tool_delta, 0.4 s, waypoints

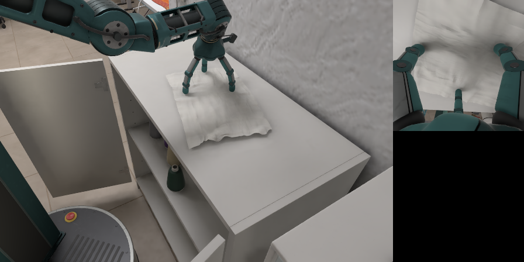R 38 473 754, 0 100 0, 10 0 -100, 145, tips 0 -79 152, 71 41 152, -71 41 152. Camera 1287, 1 67 74, 100 -1 0

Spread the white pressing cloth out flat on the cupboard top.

R501502491500500500473t500513503i483490504m517490504
